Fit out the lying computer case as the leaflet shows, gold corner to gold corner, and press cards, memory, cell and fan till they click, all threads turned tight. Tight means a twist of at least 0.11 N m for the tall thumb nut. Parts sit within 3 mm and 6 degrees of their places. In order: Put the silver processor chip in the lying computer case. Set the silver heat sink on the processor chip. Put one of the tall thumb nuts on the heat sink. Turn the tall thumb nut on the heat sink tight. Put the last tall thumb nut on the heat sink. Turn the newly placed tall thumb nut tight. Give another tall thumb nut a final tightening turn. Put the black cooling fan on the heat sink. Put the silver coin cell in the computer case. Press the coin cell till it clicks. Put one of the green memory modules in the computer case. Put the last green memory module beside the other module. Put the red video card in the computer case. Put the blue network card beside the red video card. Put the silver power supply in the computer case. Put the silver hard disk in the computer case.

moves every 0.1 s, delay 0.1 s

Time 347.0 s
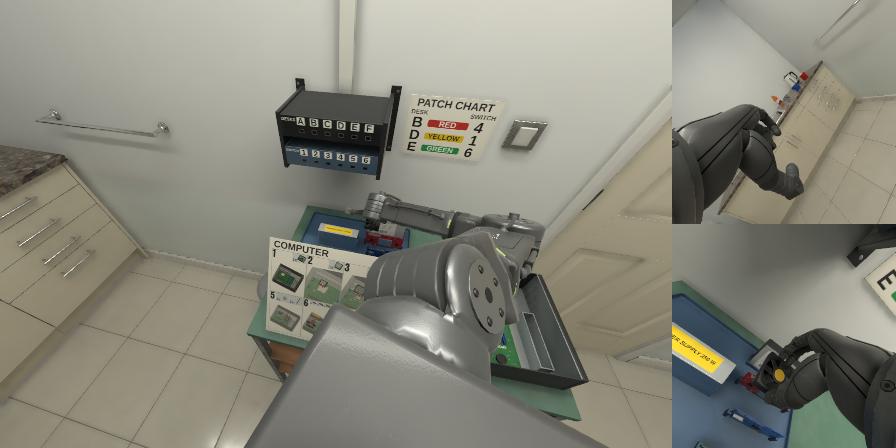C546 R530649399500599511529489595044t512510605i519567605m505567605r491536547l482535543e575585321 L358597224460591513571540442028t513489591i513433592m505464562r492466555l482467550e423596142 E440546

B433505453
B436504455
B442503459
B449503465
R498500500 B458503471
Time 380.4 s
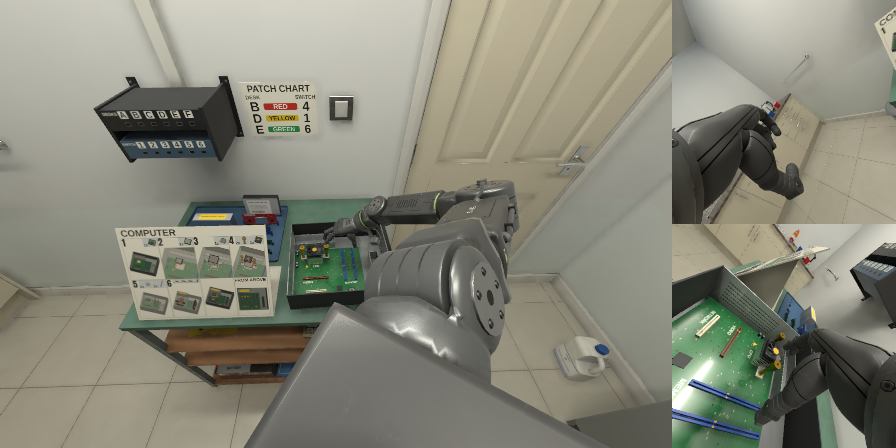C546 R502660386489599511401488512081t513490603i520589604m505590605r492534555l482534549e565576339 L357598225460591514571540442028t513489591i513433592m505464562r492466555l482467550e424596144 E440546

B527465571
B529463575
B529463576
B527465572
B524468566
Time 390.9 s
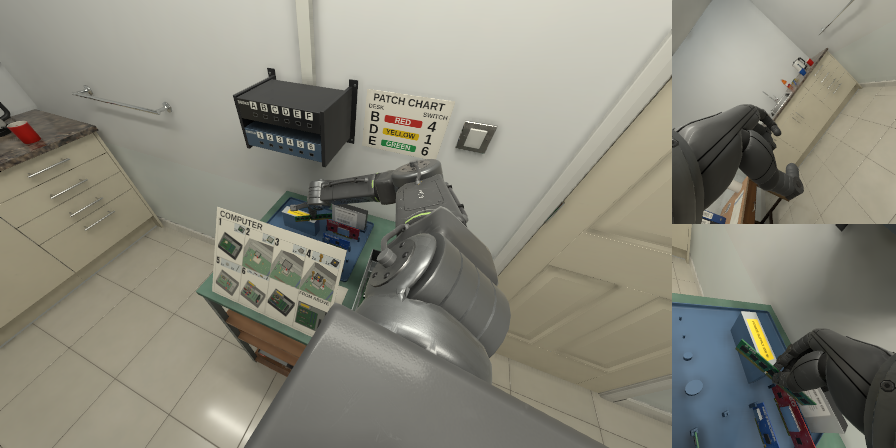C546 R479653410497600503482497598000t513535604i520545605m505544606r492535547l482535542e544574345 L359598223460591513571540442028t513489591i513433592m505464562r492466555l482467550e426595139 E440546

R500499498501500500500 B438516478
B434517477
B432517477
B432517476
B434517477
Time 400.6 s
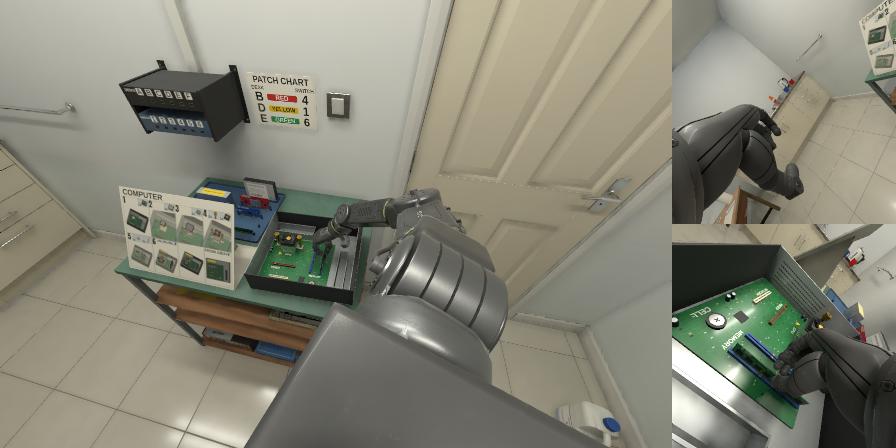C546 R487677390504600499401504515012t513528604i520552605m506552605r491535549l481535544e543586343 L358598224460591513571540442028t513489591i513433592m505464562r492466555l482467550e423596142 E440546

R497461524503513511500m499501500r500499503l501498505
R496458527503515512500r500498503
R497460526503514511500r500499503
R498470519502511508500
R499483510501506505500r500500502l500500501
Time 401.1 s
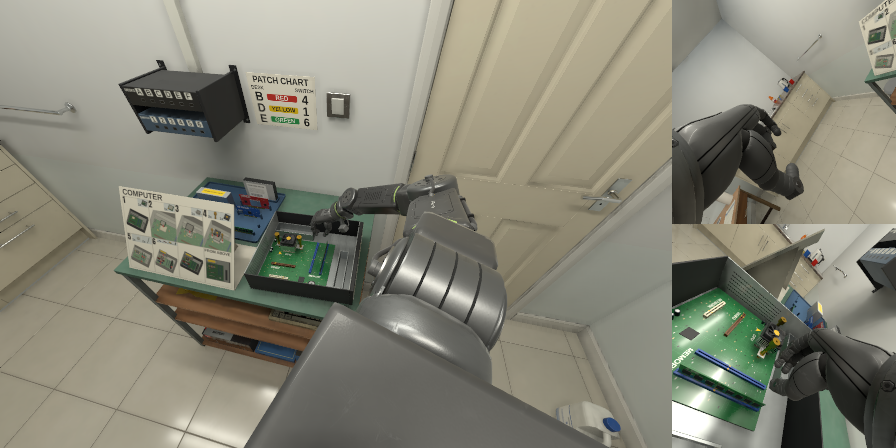C546 R485661401489599504406489533015t513526605i520553605m506553605r492533554l482533549e549579344 L358598224460591514571540442028t513489591i513433592m505464562r492466555l482467550e423596142 E440546

hold
hold
Rr500501501
hold
B502499501
B508498503
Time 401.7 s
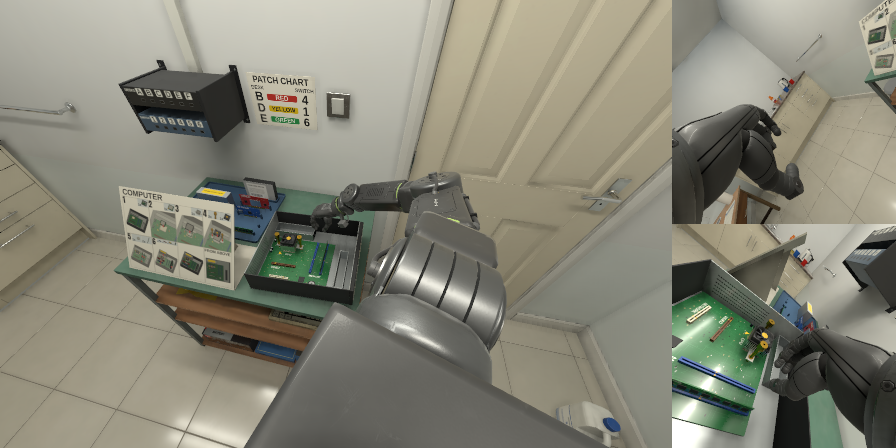C546 R485659402487599504407487535015t513526605i520553605m506553605r492534555l482533550e549579344 L358598224460591514571540442028t513489591i513433592m505464562r492466555l482467550e423596142 E440546

B517496506
B527494509
B536491513
B544489516
B550488518
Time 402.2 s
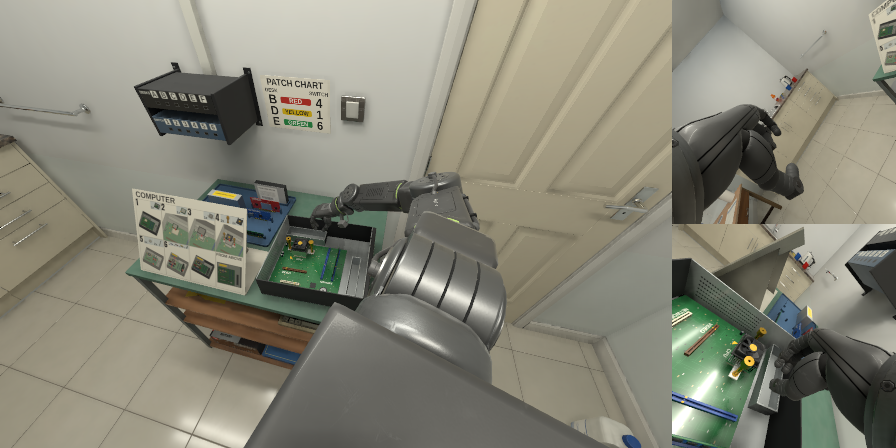C546 R485659402487599504407487535015t513526605i520553605m506553605r492534556l482533550e549579345 L357598224460591514571540442028t513489591i513433592m505464562r492466555l482467550e422596143 E440546

B555487519
B558487521
B560486522
B561486522
B560486521
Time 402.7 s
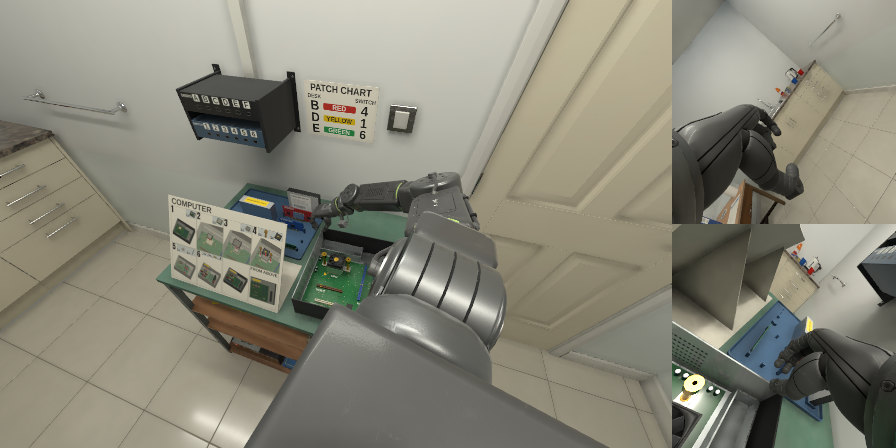C546 R485660402487599504407487535015t513526605i520553605m506553605r492534556l482533550e549579344 L358598224460591513571540442028t513489591i513433592m505464562r492466555l482467550e423596142 E440546

B558487520
B554487519
B548488518
B541490515
B534492512
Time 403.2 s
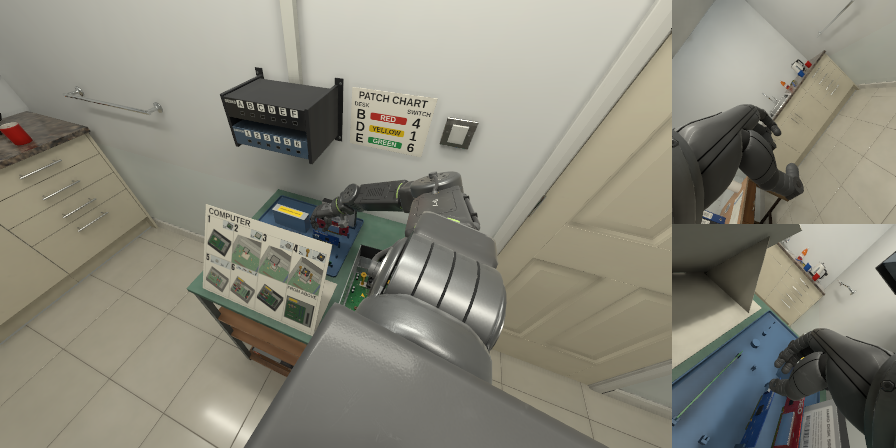C546 R486660401488599504407487535015t513526605i520553605m506553605r492534556l482533550e551578343 L358598224460591513571540442028t513489591i513433592m505464562r492466555l482467550e424596141 E440546

B525494509
B516496506
hold
hold
hold
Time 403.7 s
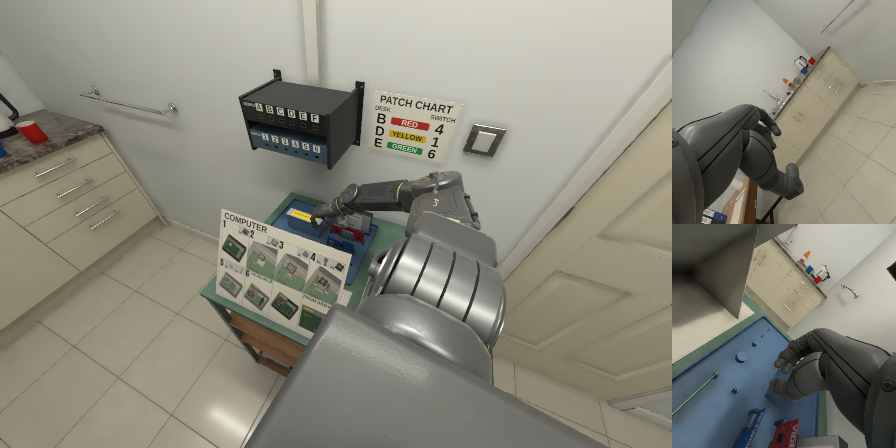C546 R486660401488599504407487535015t513526605i520553605m506553605r492534556l482533550e551578343 L358598224460591513571540442028t513489591i513433592m505464562r492466555l482467550e424596141 E440546

hold
hold
hold
hold
hold
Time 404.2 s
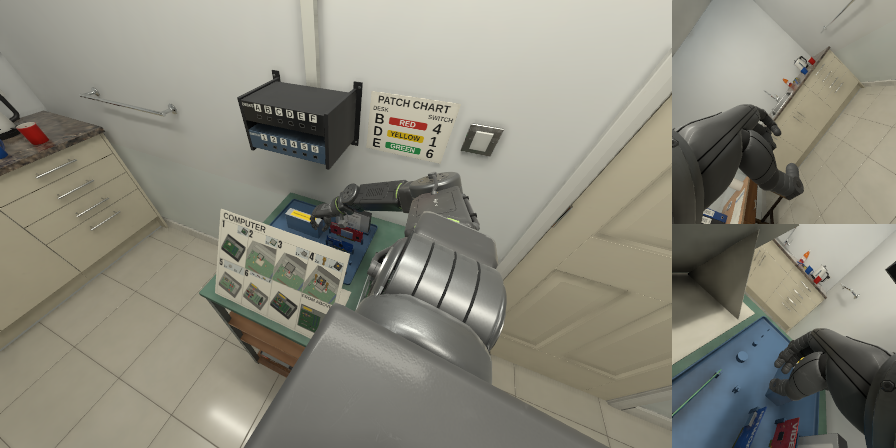C546 R485660402488599504407487535015t513526605i520553605m506553605r492534556l482533550e550579344 L358598224460591513571540442028t513489591i513433592m505464562r492466555l482467550e423596142 E440546

hold
R501501500495506499500
R500505501489512498500
R499509502484519497500
R499511500481524496500
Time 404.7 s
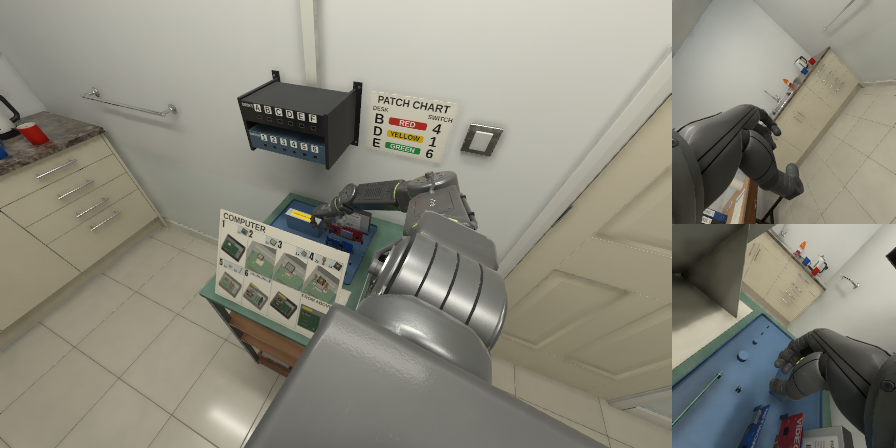C546 R485661402489599495412493547015t513526605i520553605m506553605r492534556l482533550e547579345 L358598224460591513571540442028t513489591i513433592m505464562r492466555l482467550e423596142 E440546

R500512498481527495500
R502512496482529493500
R503511494483530492500
R504511492485531491500
R505511489486532491500
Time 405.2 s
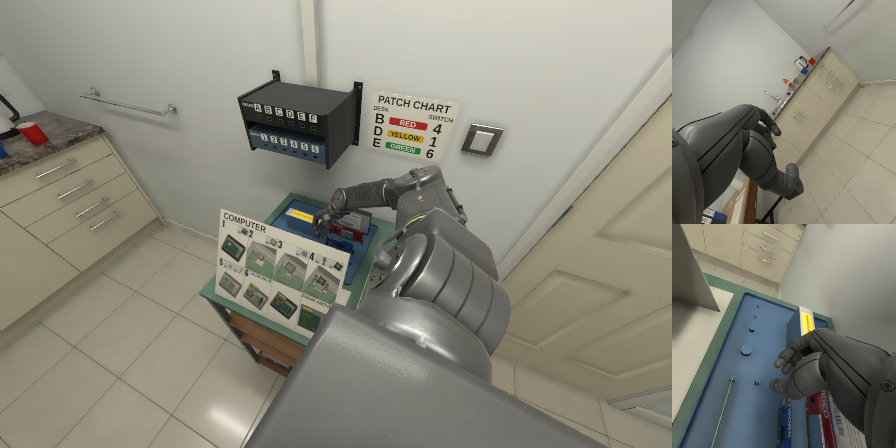C546 R486667400492596472440518578015t513526605i520553605m505553605r492534556l482533550e541577347 L358598224460591513571540442028t513489591i513433592m505464562r492466555l482467550e423596142 E440546

R506512487488533490500
R506511485489533489500
R507511483491533489500
R508510480493534489500
R510510478494534489500
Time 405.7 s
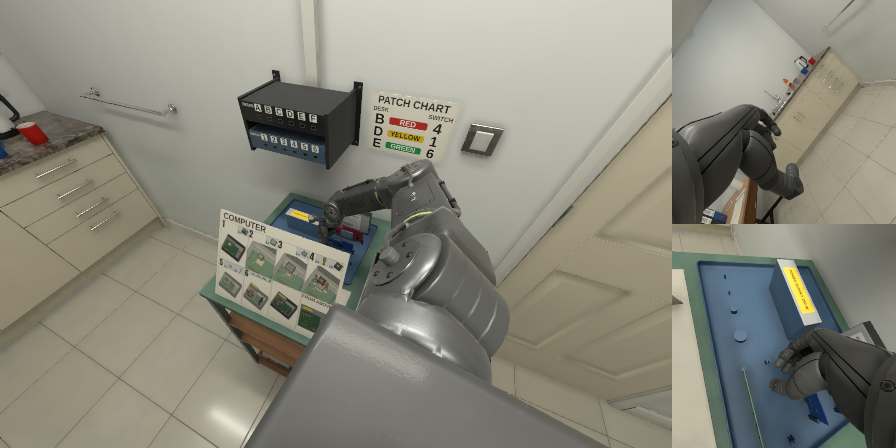C546 R488672393490592462487537592015t513526605i520553605m505553605r492534556l482533550e539576349 L358598224460591513571540442028t513489591i513433592m505464562r492466555l482467550e423596142 E440546

R511509475496534489500
R511508474498533490500
R510507475500529492500
R509507479501524495500
R506504486501515497500
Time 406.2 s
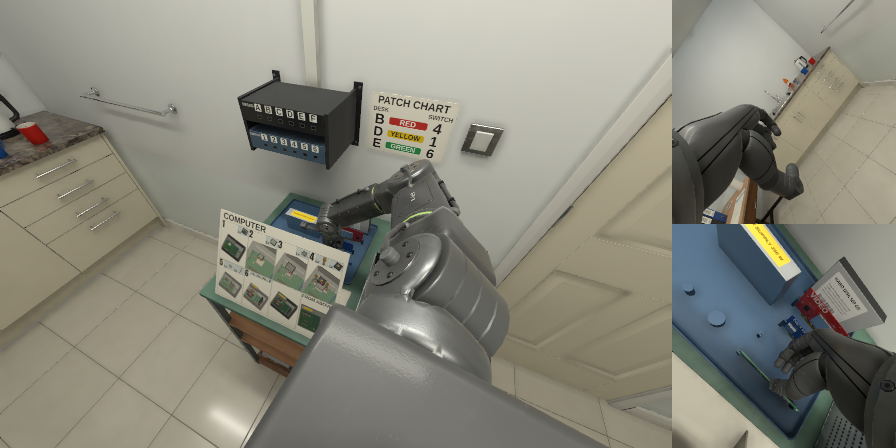C546 R492676383485592465534538586015t513526605i520553605m505553605r492534556l482533550e540576348 L358598224460591513571540442028t513489591i513433592m505464562r492466555l482467550e423596142 E440546

R503502493
hold
hold
hold
R501505499499500500500
R501512499499499501500
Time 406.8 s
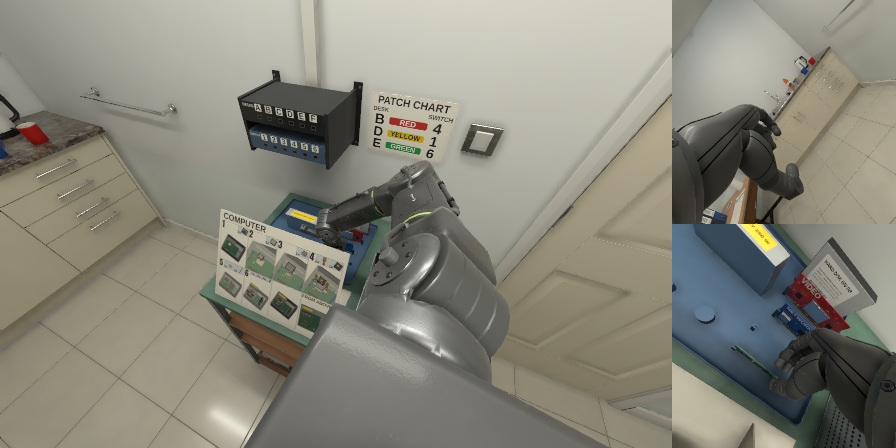C546 R493677382484593466539538584015t513526605i520553605m505553605r492534556l482533550e540577348 L358598224460591513571540442028t513489591i513433592m505464562r492466555l482467550e423596142 E440546

R501516499
R501516500e490509499
R500512500500500500500
R500508500
R500504499
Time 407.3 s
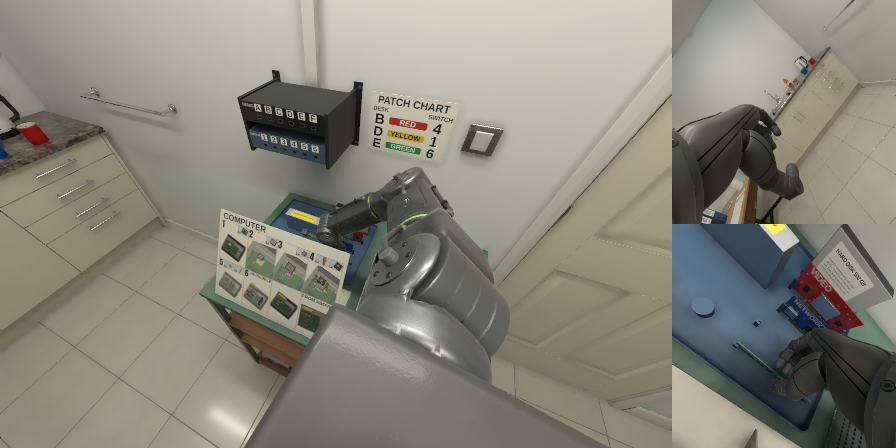C546 R493683382484592465538539584015t513526605i520553605m505553605r492534556l482533550e536580348 L358598224460591513571540442028t513489591i513433592m505464562r492466555l482467550e423596142 E440546

hold
hold
hold
Rt500505500i500496500m500495500
hold
Rt500505500i500496500m500495500
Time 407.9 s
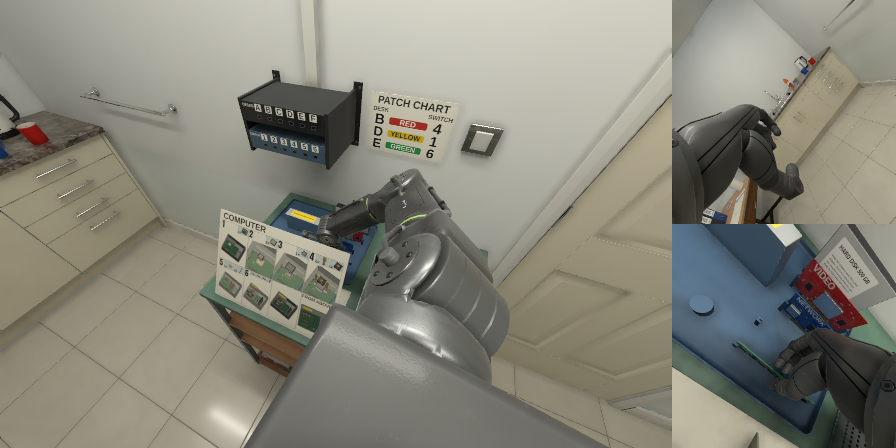C546 R493684382484592465539539584010t513528605i520551605m506551605r492534556l482533550e536581347 L358598224460591513571540442028t513489591i513433592m505464562r492466555l482467550e423596142 E440546

Rt500505500i500496500m500495500
Rt500505500i500496500m500495500
Rt500505500i500496500m500495500
Rt500500499i500495500m500499499
Rt500505498i499499499m499497498
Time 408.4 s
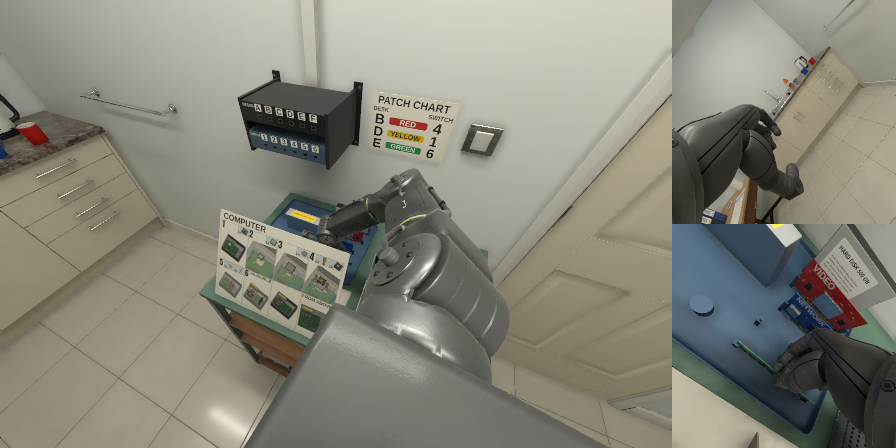C546 R493684382484592465539539584000t513532605i520546605m506545606r492534556l482533550e536581348 L358598224460591514571540442028t513489591i513433592m505464562r492466555l482467550e423596142 E440546

Rt501511496i499498498m499495497r500500499l500500499
Rt501517494i498496498m499493497r500500497l501500498
Rt501517494i499494498m500492497
Rm500492496r500500498l501500498
R501498499r500500498l501500498
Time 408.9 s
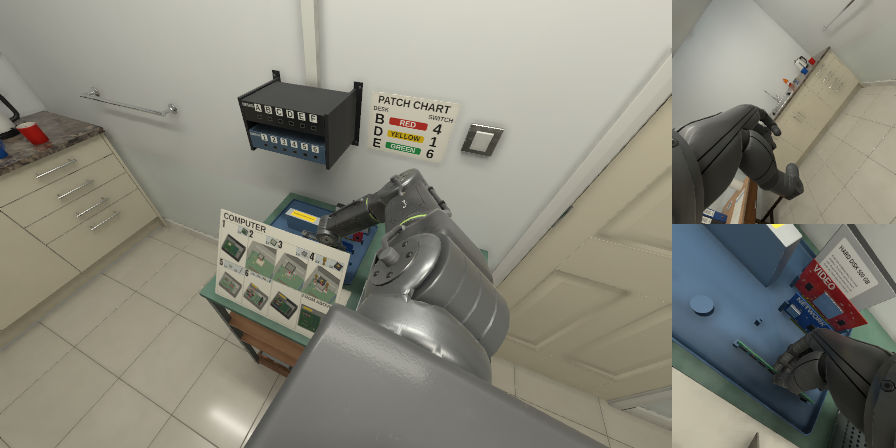C546 R493684382484592465539539584000t513534605i520545605m506545606r492534553l483533548e536581348 L358598224460591514571540442028t513489591i513433592m505464562r492466555l482467550e423596142 E440546

R500496499r500500498
R500493500r500500498l500500498
R500490500
R500487499r500500498l500500498
R500486499
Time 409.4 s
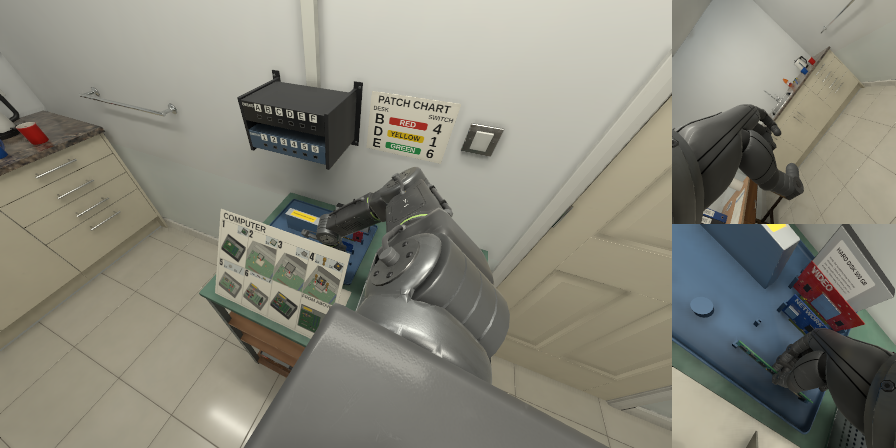C546 R493682382484592465539539584000t512534605i520545605m507545606r492534550l482533545e537579348 L358598224460591514571540442028t513489591i513433592m505464562r492466555l482467550e423596142 E440546

R499485506500498501500t503516494r500500498l500501499
R496484517500494502500
R492481529502489504500
R488477538504484505500
R485474540507481505500t503514494m498491495r500501499l500501499
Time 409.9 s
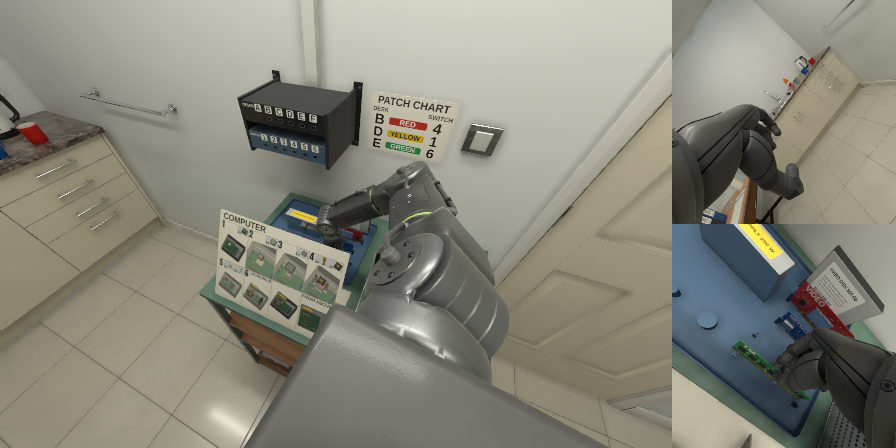C546 R491675388484592465531539587000t513535605i520545605m507545606r492534548l482534544e538576349 L358598224460591514571540442028t513489591i513433592m505464562r492466555l482467550e423596142 E440546

R483473537510480505500
R481473532512480504500
R481474527513480503500
R479475522514481502500r499501499
R479477517515482500500
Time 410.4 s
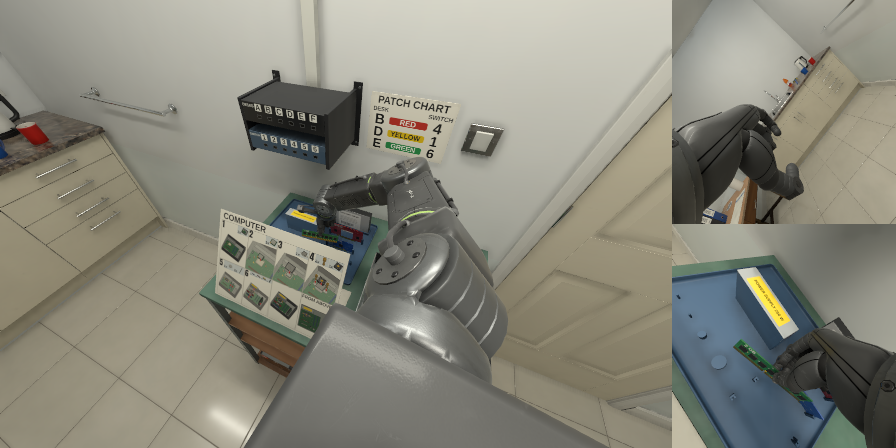C546 R484664404488596474501526597000t513535604i520545605m506545605r492535548l482535543e536574350 L358598224460591513571540442028t513489591i513433592m505464562r492466555l482467550e423596142 E440546

R479478513516482499500
R479479509516483498500
R480481505515484498500
R482484502514486498500
R487489500511490498500
